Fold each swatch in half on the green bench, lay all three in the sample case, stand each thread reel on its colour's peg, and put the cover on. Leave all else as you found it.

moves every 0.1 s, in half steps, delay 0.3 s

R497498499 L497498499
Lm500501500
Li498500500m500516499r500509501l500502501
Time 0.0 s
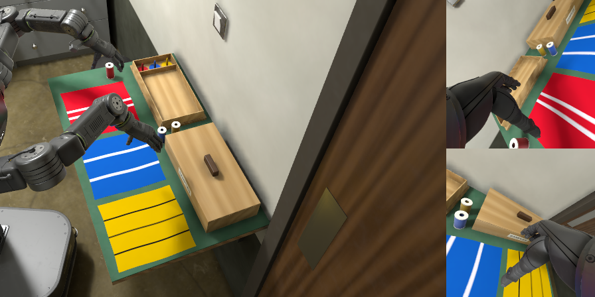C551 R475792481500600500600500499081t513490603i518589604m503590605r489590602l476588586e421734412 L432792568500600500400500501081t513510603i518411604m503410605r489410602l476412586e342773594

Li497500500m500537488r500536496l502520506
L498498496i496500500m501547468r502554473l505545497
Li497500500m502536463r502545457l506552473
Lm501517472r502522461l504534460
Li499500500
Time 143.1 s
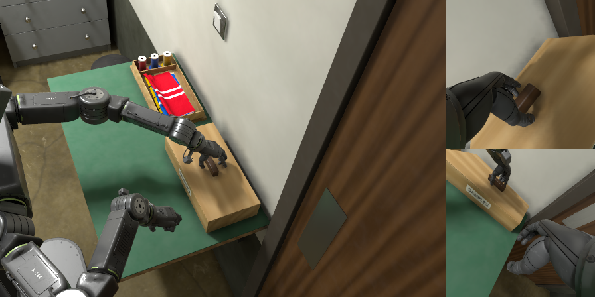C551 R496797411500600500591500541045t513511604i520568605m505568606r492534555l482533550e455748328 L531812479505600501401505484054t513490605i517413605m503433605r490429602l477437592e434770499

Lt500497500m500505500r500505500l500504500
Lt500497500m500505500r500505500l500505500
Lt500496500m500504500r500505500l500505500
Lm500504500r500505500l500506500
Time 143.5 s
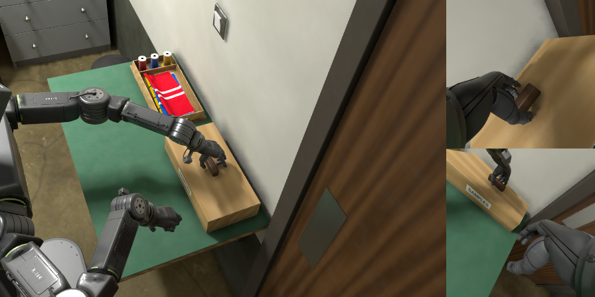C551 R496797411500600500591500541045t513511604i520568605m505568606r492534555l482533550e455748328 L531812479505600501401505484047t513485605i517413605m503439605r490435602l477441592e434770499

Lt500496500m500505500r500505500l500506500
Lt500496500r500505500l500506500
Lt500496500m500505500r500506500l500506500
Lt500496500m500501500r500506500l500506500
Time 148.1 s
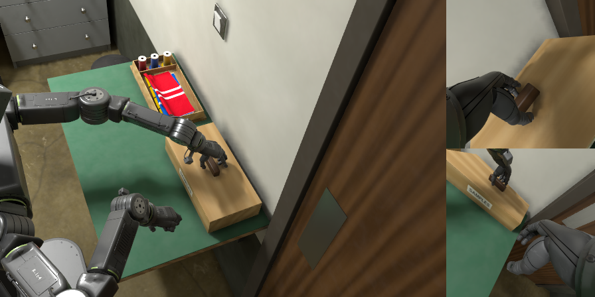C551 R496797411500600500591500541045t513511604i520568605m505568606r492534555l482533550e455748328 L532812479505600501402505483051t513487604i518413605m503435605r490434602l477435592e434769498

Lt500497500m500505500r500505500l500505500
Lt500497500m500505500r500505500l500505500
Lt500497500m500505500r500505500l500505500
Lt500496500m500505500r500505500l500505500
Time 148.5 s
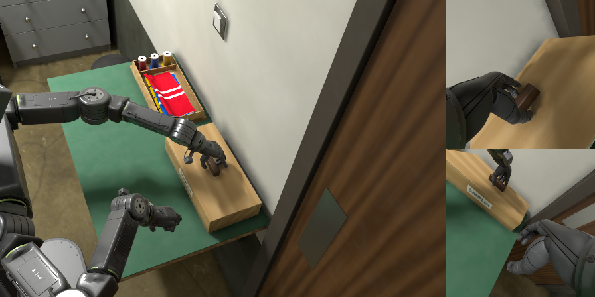C551 R496797411500600500591500541045t513511604i520568605m505568606r492534555l482533550e455748328 L532812479505600501402505483044t513484604i518413605m503441605r490440602l477441592e434769498

Lt500496500m500505500r500505500l500505500
Lt500496500m500500499r500505500l500505500
Lt500496500m500499499r500505500l500505500
Lt500496500r500505500l500505500
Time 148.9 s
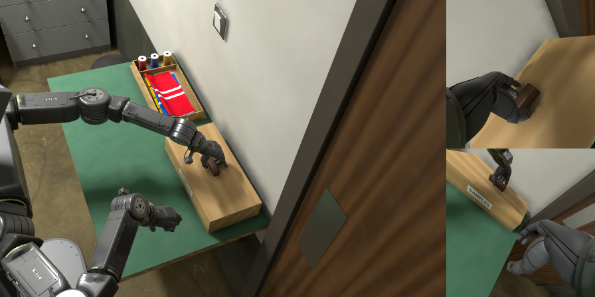C551 R496797411500600500591500541045t513511604i520568605m505568606r492534555l482533550e455748328 L532812479505600501402505483038t513480605i518413605m503446606r490447602l477448592e434769498

Lt500496500r500501500l500505500
Lt500501500r500498500l500502500
Lt500494498i500503501m500502500r500484499l500481500
Lt501488496i500507502m500503499l501479500
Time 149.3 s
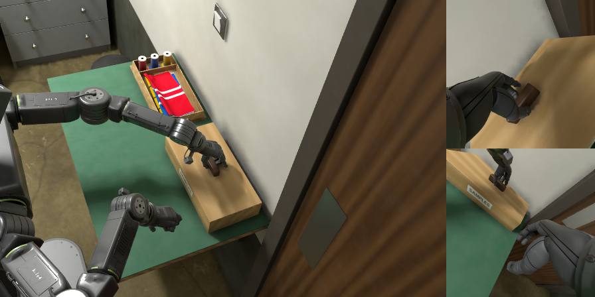C551 R496797411500600500591500541045t513511604i520568605m505568606r492534555l482533550e455748328 L532812479505600501402505483035t513476605i518413605m503444605r489450603l476453592e434769498

Lt501485495i500508502m500504499
Lt500493498i500503501m500503499
Lt499497500i500499500r501500500l500497499
Lt499498500i500497499r500505500
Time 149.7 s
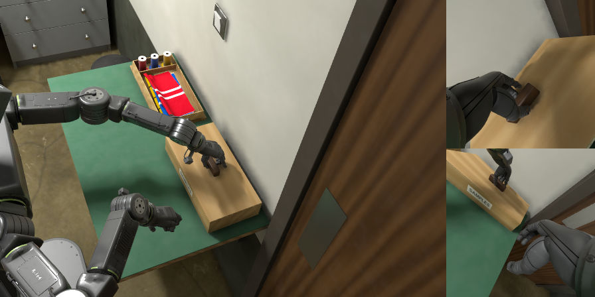C551 R496797411500600500591500541045t513511604i520568605m505568606r492534555l482533550e455748328 L532812479505600501402505483030t513474604i518417606m503444605r489436602l476436593e434769498

L496498502i501501500r498504501
Lt500496499i502508502r498504501
Li502508502r499504501
Li501508501
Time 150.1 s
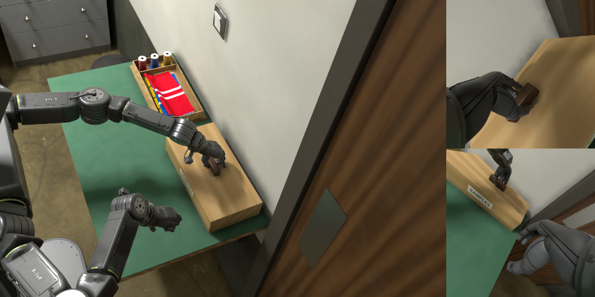C551 R496797411500600500591500541045t513511604i520568605m505568606r492534555l482533550e455748328 L532812479505600501402505483030t513474604i518419607m503444605r490437602l477432592e434769498

Li500508501r500504501
Li499508501r500504501
Li499508500r500504500
Li499507500r500506499
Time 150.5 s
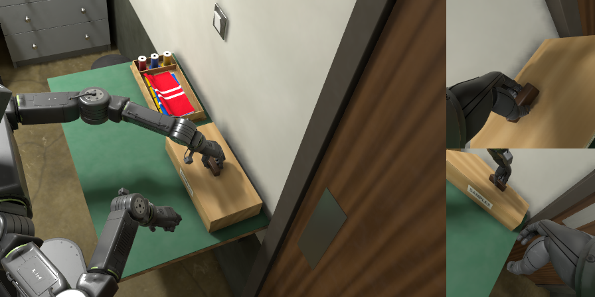C551 R496797411500600500591500541045t513511604i520568605m505568606r492534555l482533550e455748328 L532812479505600501402505483024t513473604i519431609m503444605r488441603l477432592e434769498

hold
Li500503500r501505499
Li501504500r501505499
Lr501505499
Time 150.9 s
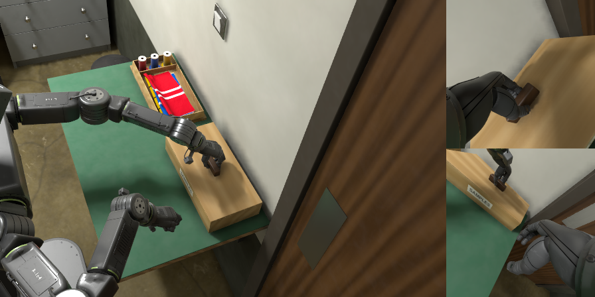C551 R496797411500600500591500541045t513511604i520568605m505568606r492534555l482533550e455748328 L532812479505600501402505483020t513474604i518438609m503444605r488447603l476432591e434769498

Lr501505499
Lt500494499i500502500m500502500r501505499
Lt500490499i499496500m500506499r501507497
Lm500507497
Li500497500
Li500498500
Lt499490498m501505498
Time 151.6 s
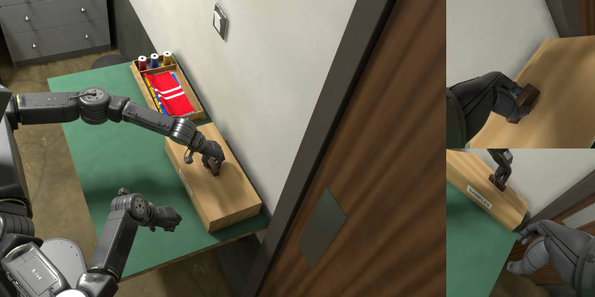C551 R496797411500600500591500541045t513511604i520568605m505568606r492534555l482533550e455748328 L532812479505600501402505483020t513475605i519439609m503446605r489451603l477432591e434769498

hold
hold
hold
hold
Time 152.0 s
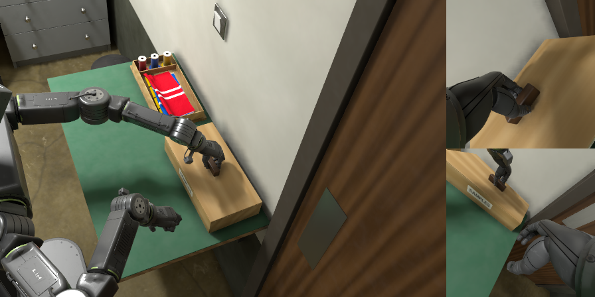C551 R496797411500600500591500541045t513511604i520568605m505568606r492534555l482533550e455748328 L532812479505600501402505483020t514475606i518438609m503446605r489451603l477432591e434769498

hold
Lt499495499i500499500m500503499r500503499
L496496502t500501500i500499500m500501500r500501500
Lm500499500r500499500l500499500
Lt500502500i500498500m500498500r500498500l500498500
L497496499499498498500t500502500i499497500m500497500r500497500l500497500
L497494499499496498500t500503500i499496500m500497500r500497500l500497500
L497494499t499506499i499494498m500492500r500493499l501495500
Lt499507499i500496497m500489500r501490499l501493499
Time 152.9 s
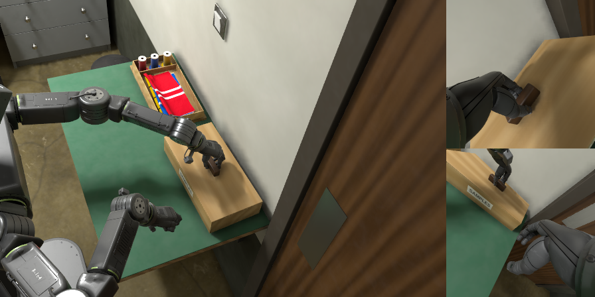C551 R496797411500600500591500541045t513511604i520568605m505568606r492534555l482533550e455748328 L532812479505600501402505483023t514477606i518437609m503445605r489449603l476430592e434769498

L496498502500498500500m500492500l501496499
L496498502t499502499i500502498m500498500r500494500l500498499
Li500504499m500502500l500501500
Lm500504500l500502501
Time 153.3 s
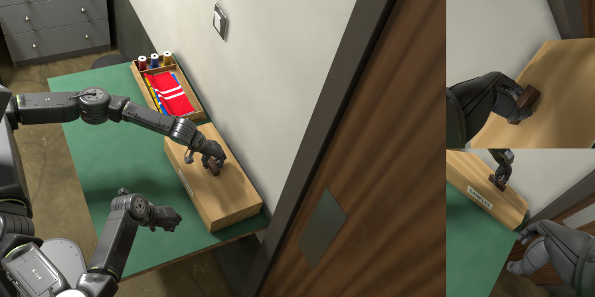C551 R496797411500600500591500541045t513511604i520568605m505568606r492534555l482533550e455748328 L532811479505600501402505481036t513483605i517433607m503435605r489441602l477423591e434769498

Li500503500l500503501
Ll500504501
Lt500496500i500505500m500505500r500505500l500506500
Li500505500m500505500l500505500
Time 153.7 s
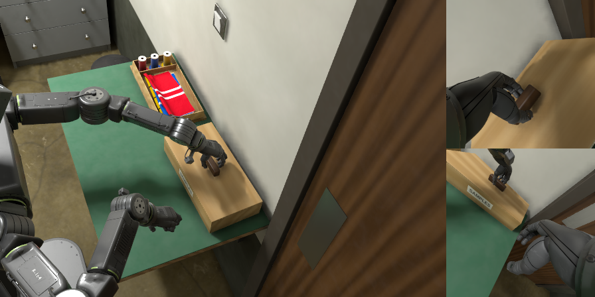C551 R496797411500600500591500541045t513511604i520568605m505568606r492534555l482533550e455748328 L532811479505600501402505481036t513484605i517436605m503436605r489437602l477423591e434769498

Lt500496500i500506500m500505500r500505500l500504500
Lt500496500i500505500m500505500r500505500l500505500
Lt500496500i500506500m500505500r500505500l500505500
Lt500496500i500501500m500505500r500505500l500505500
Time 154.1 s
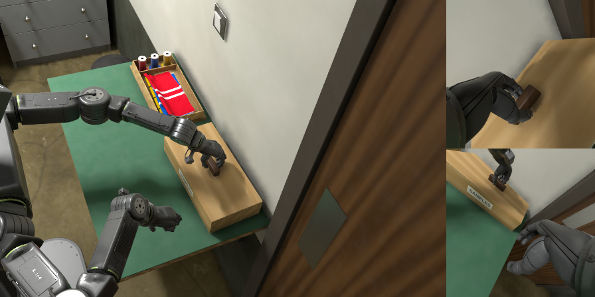C551 R496797411500600500591500541045t513511604i520568605m505568606r492534555l482533550e455748328 L532811479505600501402505481028t513482605i517440605m503441605r489441602l477430592e434769498

Lt500496500m500505500r500505500l500505500
Lt499500500i500502499m500501500r500506500l500505500
Lt500494498i500508498m500502499l500510500
Lt501487496i500511497m500504498l500512500
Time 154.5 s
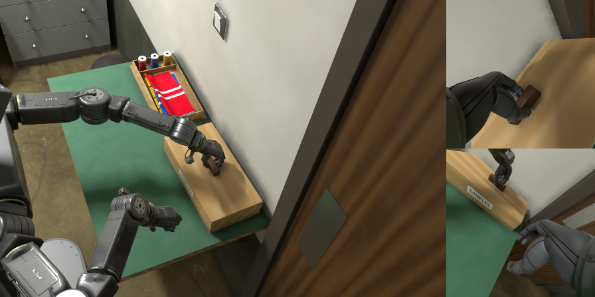C551 R496797411500600500591500541045t513511604i520568605m505568606r492534555l482533550e455748328 L532811479505600501402505481020t513478605i517443606m503447606r489447602l477436592e434769498

Lt502482494i500513496m501505497r500503499
Li500512497
Lt501483495m500505498r501503499
Lt500486496i499511498m500504499
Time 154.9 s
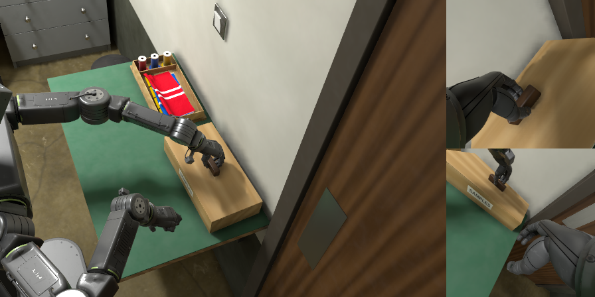C551 R496797411500600500591500541045t513511604i520568605m505568606r492534555l482533550e455748328 L532811479505600501402505481018t513476604i518444605m503447605r489451603l476448592e434769498

Lt499489497i499509498m500503499
Lr500502499
hold
hold
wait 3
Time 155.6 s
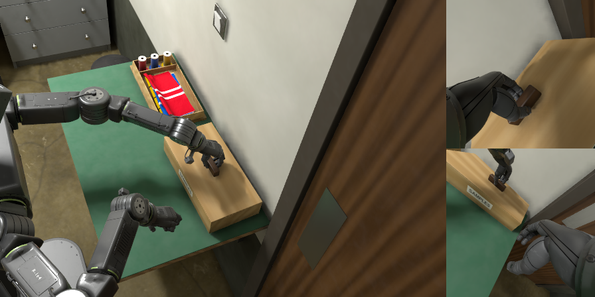C551 R496797411500600500591500541045t513511604i520568605m505568606r492534555l482533550e455748328 L532811479505600501402505481018t513477604i517445606m503448605r489452602l477451592e434769498

hold
L496474500
L496448500
L496416502t500487496
L494396502t500485495i500510497m500503499
L487390516t501483495i500511497m500504499e495440504
L478398535t501482494e489438524
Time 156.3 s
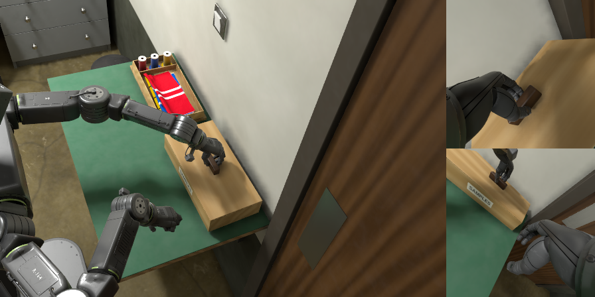C551 R496798411500600500591500541045t513511604i520568605m505568606r492534555l482533550e455748328 L532807479505600501402505481018t513477604i517445606m503448605r489452602l477451592e434768498

L465428571m500504498e476456560
L452460601500502500500e462478590
L442484620
L439492628
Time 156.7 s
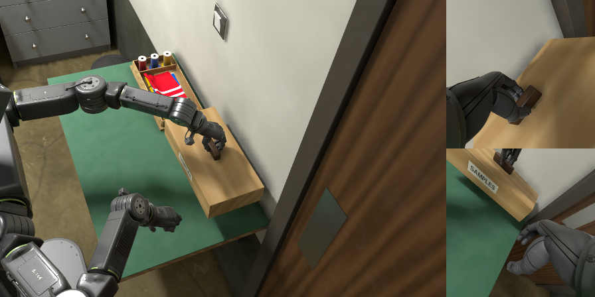C551 R496798411500600500591500541045t513511604i520568605m505568606r492534555l482533550e455748328 L530788484506600501402506481018t513477604i518445606m503448605r489451602l477451592e432756503

L439496628500502500500
L438496626
L438496626
L439498628500502500500e439508567
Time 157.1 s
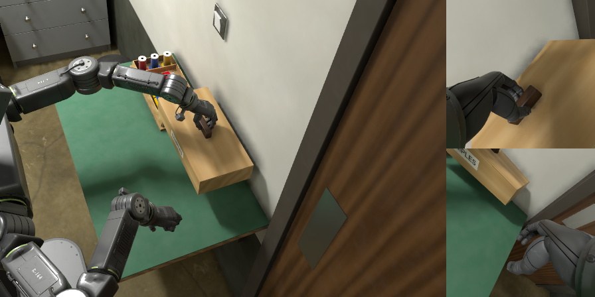C551 R496797411500600500591500541045t513511604i520568605m505568606r492534555l482533550e455749328 L521787505506600501402506482017t513476604i518445606m503448605r489451602l477451592e423756521

L439496628
L439496628
L440496625501502502500
L440496625
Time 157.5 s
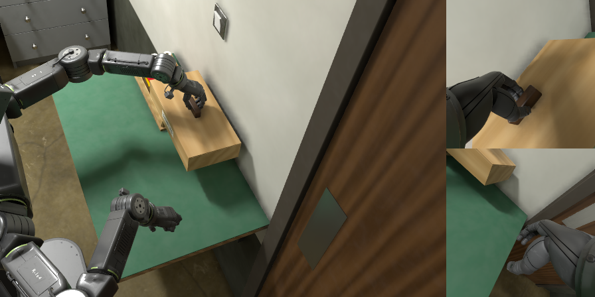C551 R496797411500600500591500541045t513511604i520568605m505568606r492534555l482533550e455748327 L511787528506600501402506483017t513476604i518445606m503448605r489451602l477451592e412758534

L440496625
L440496625
L440496625500502500500
L440496625
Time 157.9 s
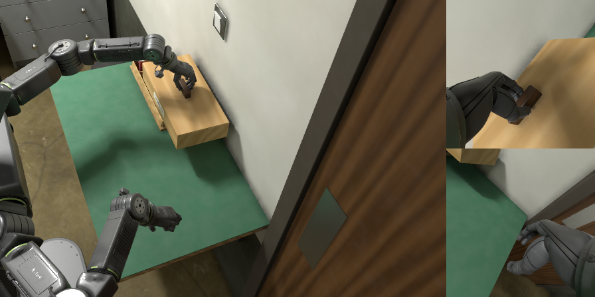C551 R496797411500600500591500541045t513511604i520568605m505568606r492534555l482533550e455748327 L502787550505600501401505484017t513476604i518445606m503448605r489451602l477451592e403760541

L442496625
L443500617
L454518591
L469538559
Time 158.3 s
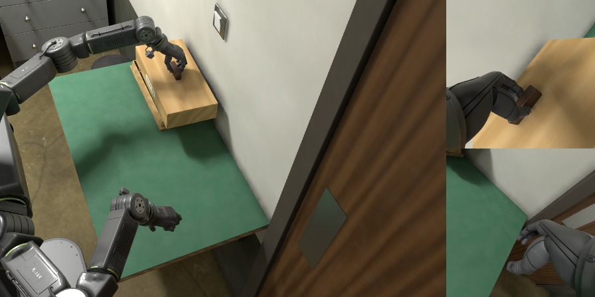C551 R496797411500600500591500541045t513511604i520568605m505568606r492534555l482533550e455748327 L492787572505600500401505485017t513476604i518445606m503448605r489451602l477451592e399761544

L484550529
L493550509
L496532500
L497514497
